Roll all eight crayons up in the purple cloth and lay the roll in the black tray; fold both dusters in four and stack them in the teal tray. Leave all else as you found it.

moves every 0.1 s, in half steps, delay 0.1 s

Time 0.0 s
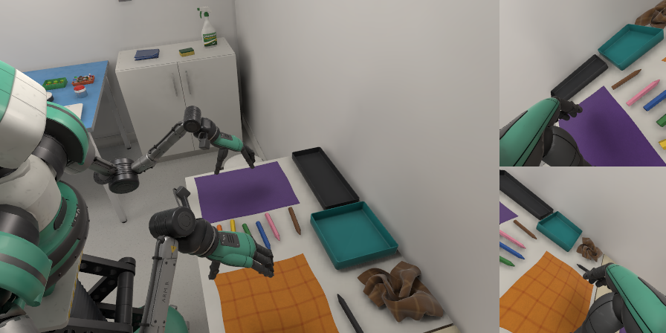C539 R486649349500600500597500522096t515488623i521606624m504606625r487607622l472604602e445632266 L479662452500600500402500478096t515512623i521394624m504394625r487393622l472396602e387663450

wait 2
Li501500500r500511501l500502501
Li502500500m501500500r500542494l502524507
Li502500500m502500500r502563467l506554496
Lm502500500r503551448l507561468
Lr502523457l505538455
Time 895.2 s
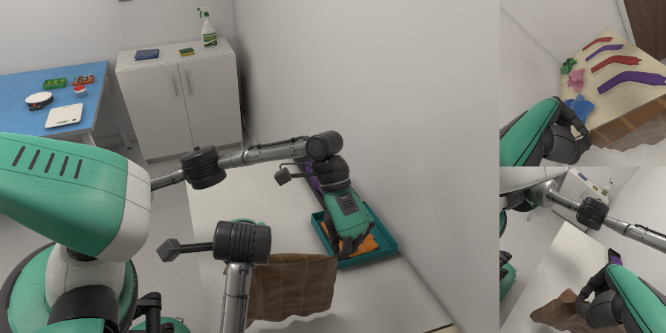C539 R487630339500600500494500600000t515544623i517554624m507545563r490543556l478541551e474630250 L537637351500600500460500592000t515459623i516444624m507455563r490457556l478458551e464625408

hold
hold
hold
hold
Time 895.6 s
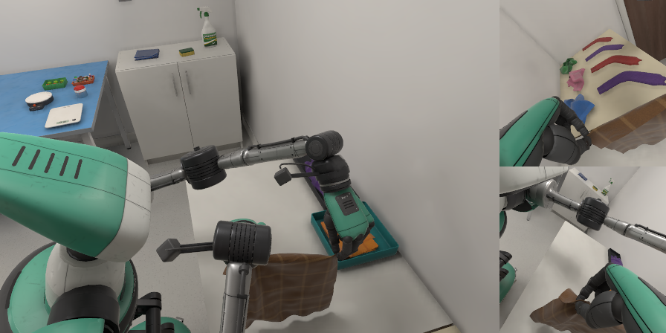C539 R487630339500600500494500600000t515544623i517554624m507545563r490543556l478541551e474630250 L537637351500600500460500592000t515459623i516444624m507455563r490457556l478458551e464625408

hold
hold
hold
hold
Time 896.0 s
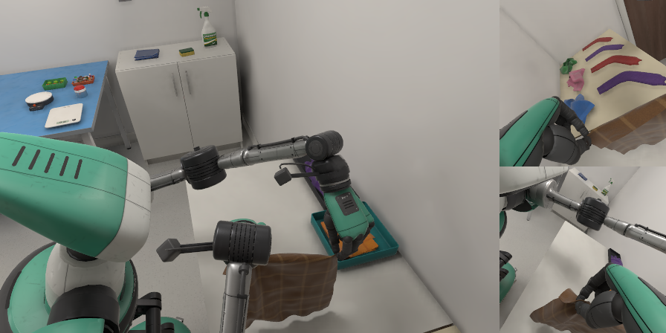C539 R487630339500600500494500600000t515544623i517554624m507545563r490543556l478541551e474630250 L537637351500600500460500592000t515459623i516444624m507455563r490457556l478458551e464625408

R499512506 L499506506
R496528516 L496514516
R491532527496496499500 L495520528498502500500e500516543
R489530536492494498500 L493522535494506499500
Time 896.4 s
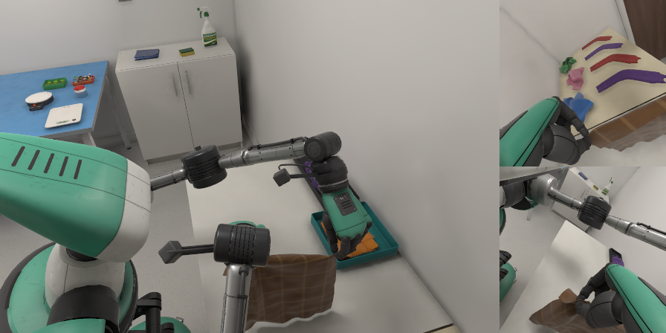C539 R486634341500600499494501600000t515544623i517554624m507545563r490543556l478541551e474631250 L537639353500600500461500592000t515459623i516444624m507455563r490457556l478458551e464626411

R487530544492492498500 L490526543492506498500
R488534551492492498500 L488528549495504497500
R487538554490492500500 L487532552495504497500
R484540556490492500500 L487536554494506499500
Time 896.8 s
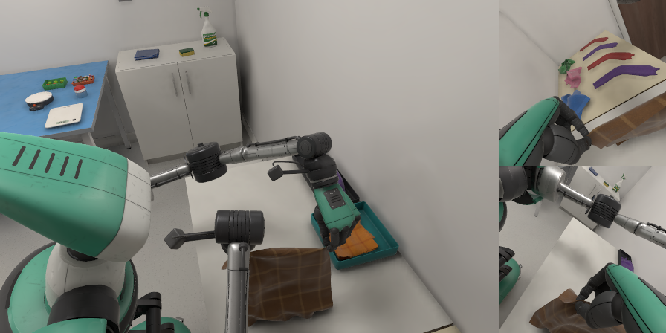C539 R484640350501600494489506599000t515544622i517554624m507545563r490543556l478541551e479631257 L535644361502600496464504593000t515459623i516444624m507455563r490457556l478458551e463633424

R483544560492494498500 L486540558494506499500
R483548562492494498500 L485544560494506499500e478536558
R483552564492492498500 L485548562494506499500
R483554564492492498500e520498560 L486550565494506499500
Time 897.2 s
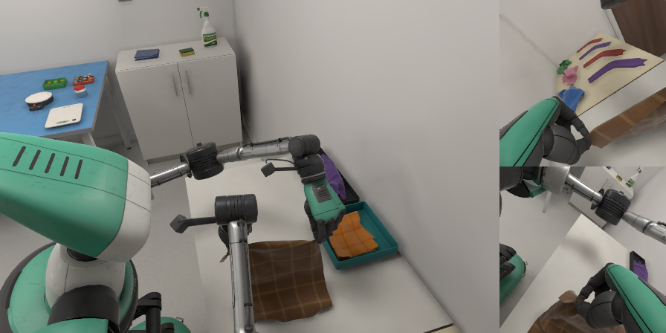C539 R481651364502599485483515597000t515544622i517554624m507545563r490543556l478541551e486631269 L532655375504600491468510594000t515459623i516444624m507455563r490457556l478458551e459642437

R483556562493492496500 L487552563494506501500
R483558562493492496500 L485554560494504501500
R483560560492496498500 L486558558494502499500
R486560558492500498500 L486556556494502499500
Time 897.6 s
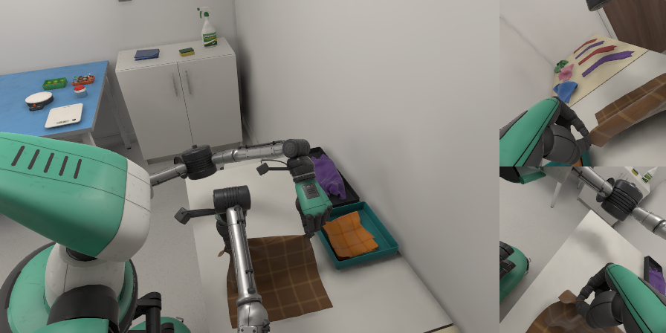C539 R477664378505598479477522595000t515545622i517554624m507545563r490543556l478541551e490631283 L529667388504599486472515595000t515459623i516444624m507455563r490457556l478458551e452651447

R487556554493500496500 L487552554494502499500
R485552552493500496500e502500558 L488550551494500499500
R486548548492500498500 L489546547494500499500
R489544545492500498500 L490542543494500499500e472518522
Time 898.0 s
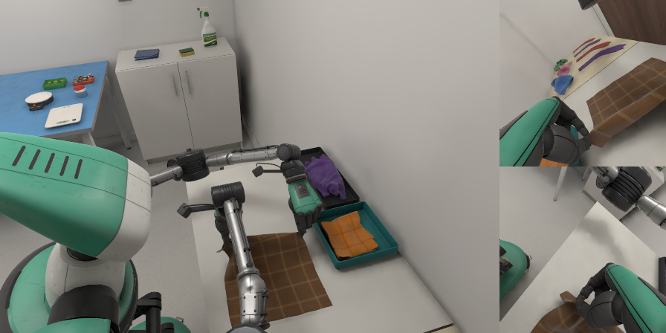C539 R475675388506596473478528594000t515545622i517554624m507545563r490543556l478541551e492633297 L527677398506598482473519594000t515459623i516444624m507455563r490457556l478458551e445659454

R490540541493500496500 L491534539494500499500e474512521
R489534536493500496500 L492530535494500499500
R491526531493500496500 L493524529494500499500
R494520525492500498500 L494516523496500499500
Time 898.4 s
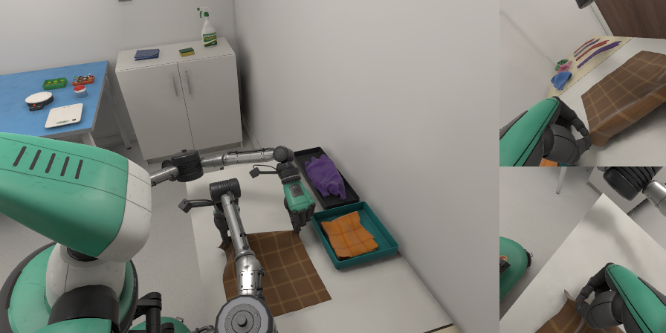C539 R472684397508594467478534591000t515545622i517554624m507545563r490543556l478541551e491635309 L525685407507597477473524593000t515459623i516444624m507455563r490457556l478458551e439663459

R496514517 L496512517498500500500
R495514511 L498514510
R497520505 L499520504
R498524501 L500524500
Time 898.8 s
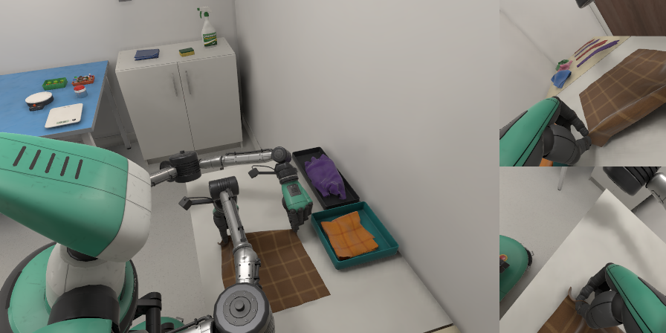C539 R471689401508593463478538590000t515545622i517554624m507545563r490543556l478541551e490636315 L524689411507597475473526593000t515459623i516444624m507455563r490457556l478458551e437665460

R498524501 L500524498
R498520500 L500522498
R498512500 L500512498
hold
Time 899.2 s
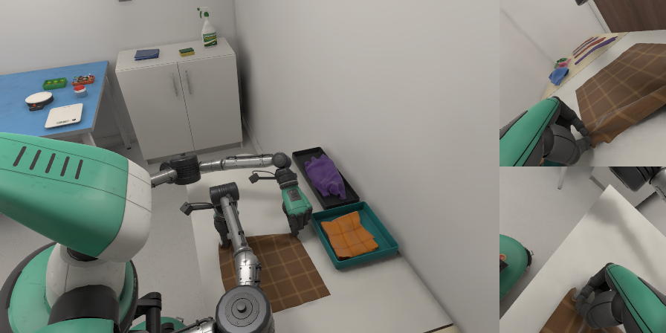C539 R471694402508593463478538590000t515545622i517554624m507545563r490543556l478541551e490638316 L524694411507597475473526593000t515459623i516444624m507455563r490457556l478458551e436667459

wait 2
Rt503518491i503479490m500500501r500500501 Lt503479491i504521490m500500501r499500501
R500500502t502506497i501490496m500498503r500499504l500499501 L500500498t501491496i502511496m500500502r500500503l501502502
R499500504t501492501i499503500m500500506r500498508l501498505 Lt500505500i500498500m499500506r500502508l500501504
R497500505t501490502i499505501m500499506r500499506l501498508 L500500498t499508501i499495501m499501506r500501506l500502505
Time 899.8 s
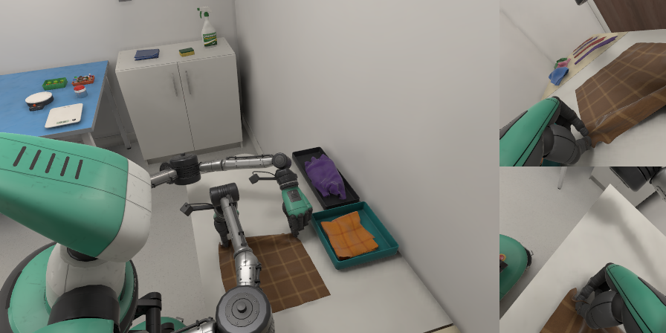C539 R471694402508593463478537590000t514545622i517554624m507545563r490543556l478541551e490639316 L524694411507597475473526593000t515459623i516444624m507455563r490458556l478458551e436667459

R496500507t501484502i498512501 Lt499515502i498488501r500501503
R498500508t500484501i498515501m500500502r500500502 Lt500515502i499487501m500500503r500500502l500500502
R498500508t500490500i499510500m500500502r500500502 Lt500511501m500500502r500500502l501500502
R498502508t500499500i500501500l500500501 L498500501t500505500i500499500m500500502r500500502
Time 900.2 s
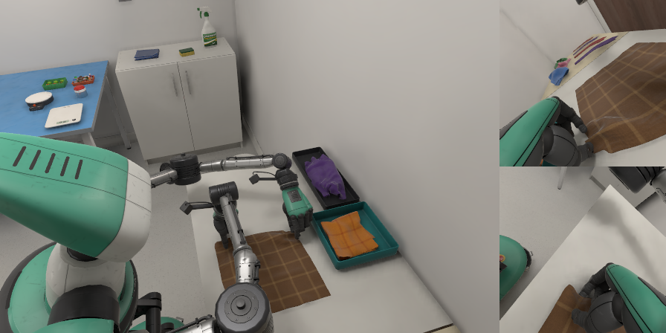C539 R470694403508593463478538590006t515531624i516562625m507543570r490541563l479539559e489639318 L524694410507597475473526593007t515468624i515437625m506456570r490459563l478461556e437667459

R498502510510500502500t500498500i500503500m499500502r500499501e501500494 L497502503t500510500i499497500m500500502r500500502l501500502
R497502512520500503500t500496500i500506500m499500502r500499501 L498502508t500515500i499493500m500500502l500500502
R497500512522500503500i499508500m500500502 L498500508t501516500i500493500m500500502r500501501
R497502514521500505500i499507500m500500502 L498502508t500513500
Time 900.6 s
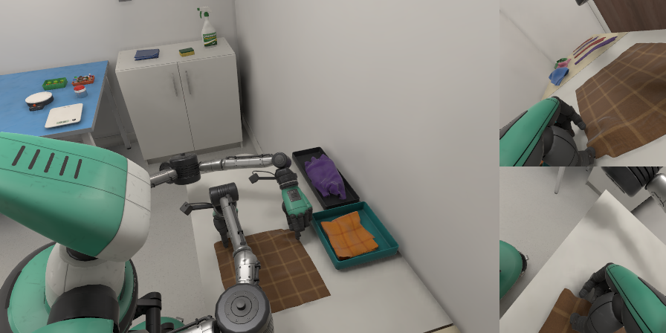C539 R470694406508595470478531593017t515524624i516569625m506543572r490540565l479539560e490639316 L524694411507597475473526593021t515478624i515428625m506456573r490459566l479461559e436666459

R498502516519500505500 L497504512
R496500517516500504500i500503501 L496502516
R495498519514500503500i500502501 L496502517
R495496519512500503500i500500501 L496500517
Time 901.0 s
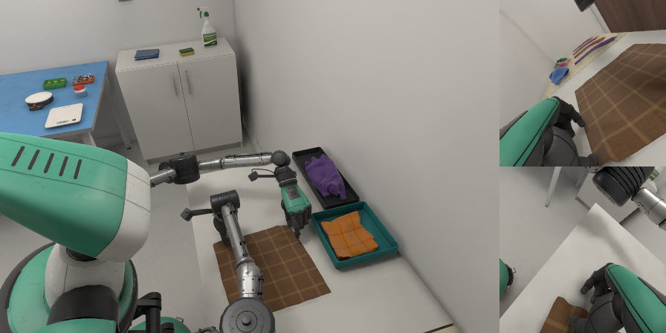C539 R469695409505598483477518596023t515521624i515574625m506543574r490540566l479539560e491643312 L523693413507597476473526593031t515486623i515424625m506456574r490460566l478461560e436666460

R497484514508500502500i500497500 L494490515t501502501
R498468508 L495476511
R499462506 L496468507t500496501
R498462500 L496466507t500494500
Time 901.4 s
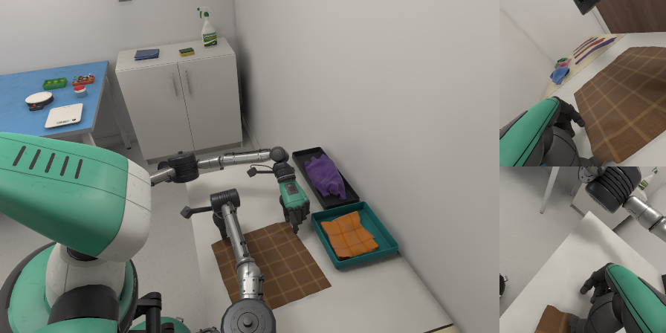C539 R468691413503599490477511597023t515521624i515574626m506543574r490540566l479539560e491643313 L522691416507597475473526593035t515490624i515424625m506456574r490460566l478461560e435665461

R503464470502502500500e506482468 L497464503508500502500
R510468441504502501500e512486433 L498458500517500506500t500496500
R512470425505502503500e509492420 L499454496523500508500e519460496
R512470425505502503500 L499456496523500506500e520458495
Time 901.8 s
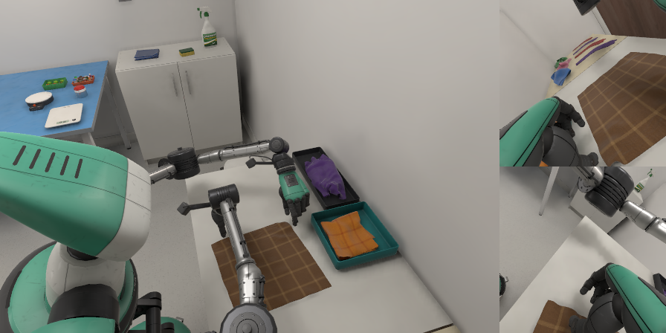C539 R469684407503600491478509597023t515521624i515573626m506543574r490540566l479539560e492640306 L522683418505598481473520594029t516484624i515424625m506456574r490460566l478461560e436661461

R512468427504502501500 L497456497523500506500
R512470427504504501500 L497462497521500507500
R512470425503504503500 L499474498
R512472425503502503500 L500492498504500501500
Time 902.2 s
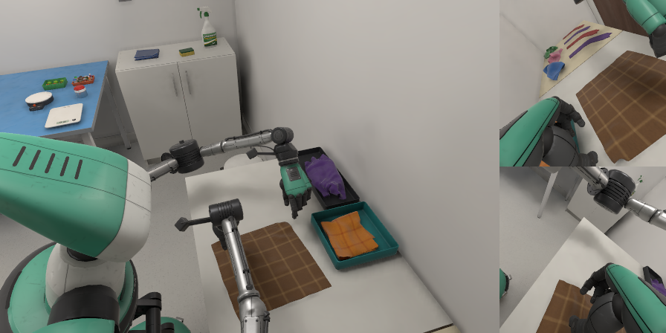C539 R472677391502600496480504598023t515521624i515573626m506543574r490540566l479539560e492639288 L521674418501600498472502596027t516482625i515424625m506456574r490460566l478461560e441653459

R512470427504502501500
R511472431504502501500e476498422
R506482456
R501494486500500502500
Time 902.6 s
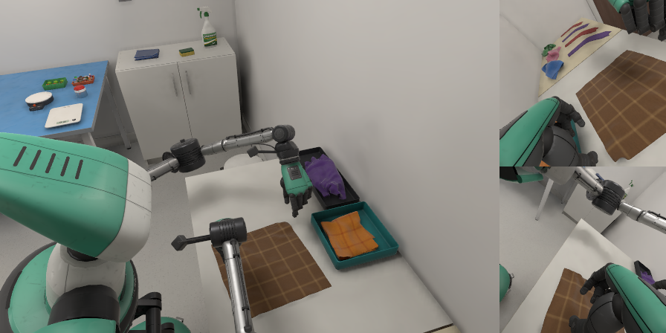C539 R474671377501600500482501598023t515521624i515573626m506543574r490540566l479539560e488640270 L521673417500600500472500596027t516482625i515424625m506456574r490460566l478461560e441652459

L500500502
hold
hold
hold
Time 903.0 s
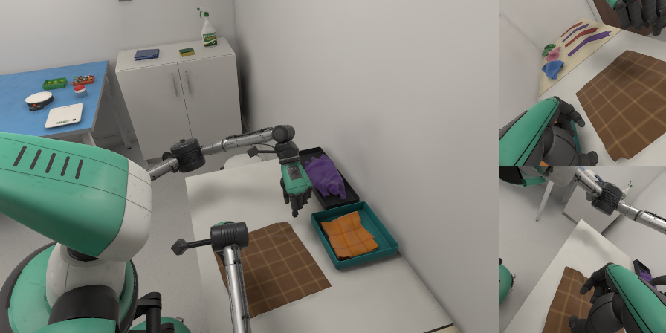C539 R475670374500600500482500598023t515521624i515573626m506543574r490540566l479539560e487640269 L521673418500600500472500596027t516482625i515424625m506456574r490460566l478461560e441652459

R498514500500496500500t500498500i500501499 L507510481500498500500t500497500i500502500
R498528501500494500500 L513524462500496500500t500491499i501508499m500500499r500500498l501500499
R499534504500492500500i500501500 L518530453500496500500t500497500i500503500m500501500r500499500l501500500
R499532504500492500500 L517526455500496500500t499501500i499499500m500500501
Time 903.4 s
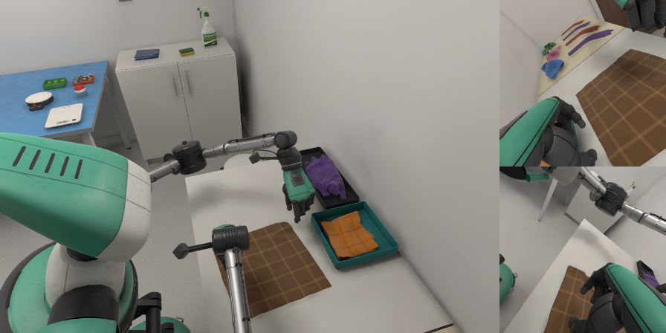C539 R474674374500600500479500598024t515519624i515574625m506543574r490540566l479539560e487642269 L523677412500600500470500595020t516477624i516429625m506456573r490460565l479461559e443653458

R497532503500492500500 L517526455500496500500m500500501r500500501
R497532503500492500500 L517526455500496500500
R497534503500492500500 L517526455500494500500t500501500i500499500e514506483
R497534503500492500500 L516528459e512504486
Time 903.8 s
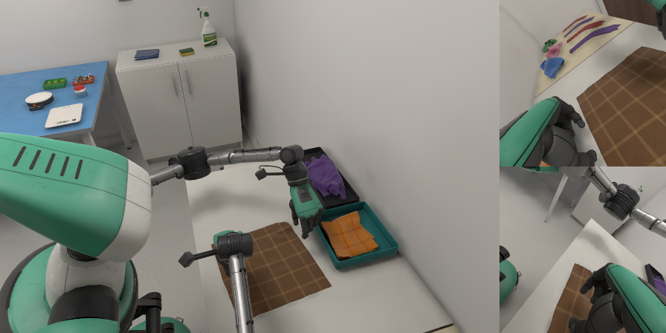C539 R474681375500600499473500596025t515519624i515575625m506543574r490540566l479539560e488646270 L527683402499600500467500594024t515480625i515426625m506456574r490460566l479461560e447656453

R499534504 L511532470500498498500
R500538502e499512498 L507536481
R498538501e497510497 L503538486
R498536501e499514498 L503536488
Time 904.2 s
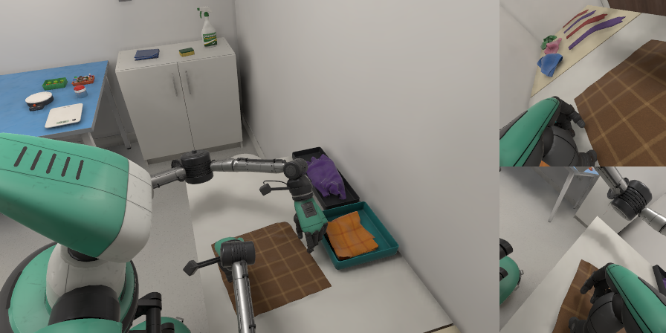C539 R474690375500600499470501595025t515519624i515575625m506543574r490540566l479539560e488649270 L530690396500600500466500594024t515480625i515426625m506456574r490460566l479461560e449658451

R500528502e499512498 L502528492
R500518500 L500518498
R500510500 L500510500
R498508500 L498510500
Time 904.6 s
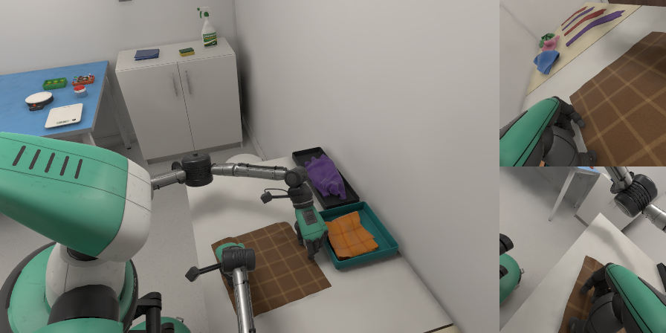C539 R474695376500600499470501596025t515519624i515575625m506543574r490540566l479539560e488651270 L530695395500600500466500594024t515480625i515426625m506456574r490460566l479461560e449660450

R500504500
L500510500
Lt501500500
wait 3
Rt500504500i500496500 Lt501495500i501503500
R502502500t501515497i501485497m500500498r500500498l500500498 L500508502t502484497i502514497m500500498r500500498l500500498
